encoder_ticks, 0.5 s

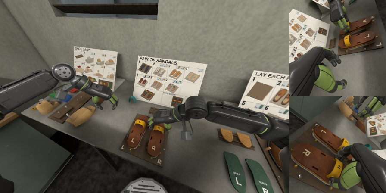R joints 73 46 -78 127 76 -58 6, 354 -43 952, 2 2 -100, 27 96 3, 48, tips 15 15 124, 23 78 125, 6 78 124, -10 43 56, -22 42 51. L joints 83 68 -73 111 113 -70 -37, 409 218 1030, 0 0 -100, -20 98 0, 45, tips 15 -17 125, 24 -76 125, 6 -77 125, -10 -40 66, -21 -39 60. Torso joints 423. Base. Head 4 42. Camera 102 7 1399, 74 6 -67, 8 -100 0
2876,2576,1155,3497,2911,1389,2113,48,15,15,124,23,78,125,6,78,124,-10,43,56,-22,42,51,2993,2817,1216,3309,3332,1249,1625,45,15,-17,125,24,-76,125,6,-77,125,-10,-40,66,-21,-39,60,423,0,0,2048,2098,2531

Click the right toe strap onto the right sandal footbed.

2894,2578,1144,3497,2925,1389,2116,33,16,32,121,23,70,124,6,70,123,-11,42,57,-22,42,50,2995,2816,1217,3309,3334,1246,1627,45,15,-17,125,24,-76,125,6,-77,125,-10,-40,66,-21,-40,59,422,0,0,2048,2098,2531
